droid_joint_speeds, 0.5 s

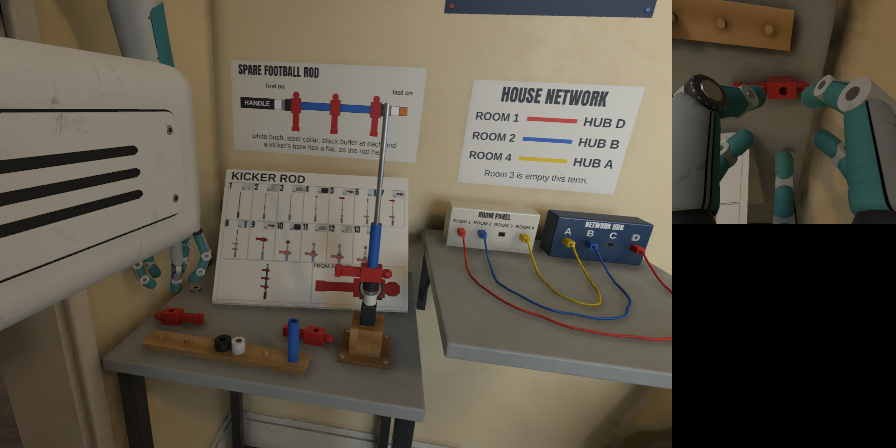R joints -26 58 96 7 27 -30, 531 244 97, -4 5 -100, 65 76 1, 58, tips 0 -37 147, 35 -11 147, 21 30 147, -21 30 146, -35 -12 147. Torso joints 813. Base. Camera 15 -215 422, 92 25 -31, 28 -96 5

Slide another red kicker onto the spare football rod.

[0.01, 0.20, -0.15, 0.02, -0.02, -0.03, 0.63, 0.000, 0.000, 0.000, 0.000, 0.000, 0.000, 0.000, 0.000, 0.000, 0.000, 0.000, 0.000, 0.000, 0.000, 0.000, 0.000, 0.000, 0.000, 0.000]
